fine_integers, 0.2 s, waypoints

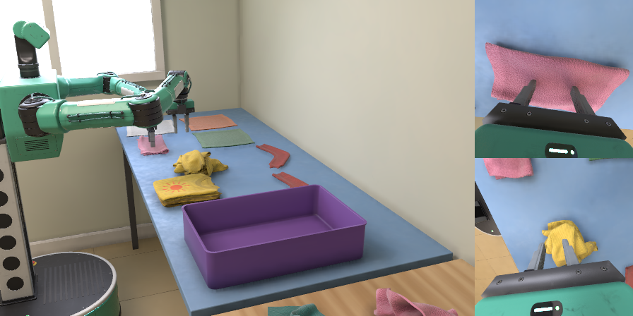R 604 -126 154, 0 0 -100, 100 0 0, 35. L 523 163 23, -1 0 -100, -6 -100 0, 72. Base. Camera 187 -2062 740, 30 89 -34, 94 -33 -2
60439,-12583,15368,22224,22139,12,3518,52335,16261,2338,31392,-991,-96,7238,0,0,0

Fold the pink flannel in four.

60440,-12588,15366,22225,22139,10,3518,52323,16324,1769,31384,-1138,-77,7238,-41,-33,-3
